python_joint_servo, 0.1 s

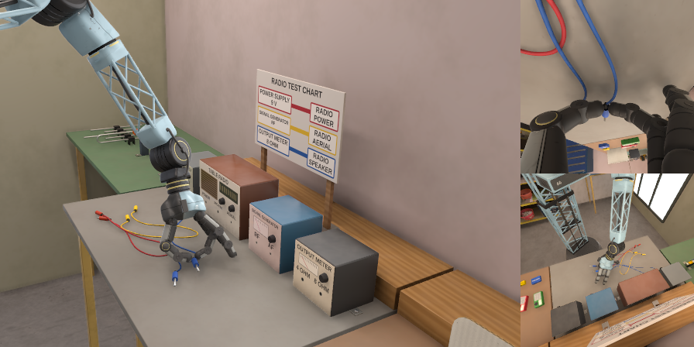R joints -9 77 -27 90 3 28 42, 653 -246 26, -22 -42 -88, 72 -68 14, 6, tips 0 -18 159, 30 101 173, 0 12 161, -30 93 177. Torso joints 745. Camera -293 -934 680, 83 44 -34, 48 -88 3
arm.servo_j([-0.158, 1.344, -0.475, 1.578, 0.050, 0.491, 0.731])
arm.gripper.move(0.006)
arm.move_thumb(0.000, -0.018, 0.159)
arm.move_index(0.030, 0.101, 0.173)
arm.move_middle(0.000, 0.012, 0.161)
arm.move_ring(-0.030, 0.093, 0.177)
torso.move(0.745)

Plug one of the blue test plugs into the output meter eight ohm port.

arm.servo_j([-0.159, 1.329, -0.477, 1.605, 0.036, 0.465, 0.711])
arm.gripper.move(0.000)
arm.move_thumb(0.000, -0.009, 0.154)
arm.move_index(0.030, 0.096, 0.176)
arm.move_middle(0.000, 0.000, 0.154)
arm.move_ring(-0.030, 0.094, 0.177)
